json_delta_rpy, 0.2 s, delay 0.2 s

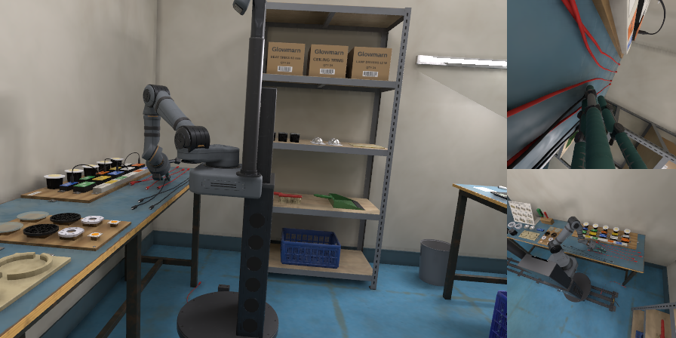R 388 -305 783, 7 -86 -50, 88 -18 44, 24. Base. Camera -142 1400 1124, 5 -99 -16, -100 -6 6

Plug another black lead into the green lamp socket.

{"arm": {"position": {"x": 0.0, "y": 0.4, "z": -2.9}}}
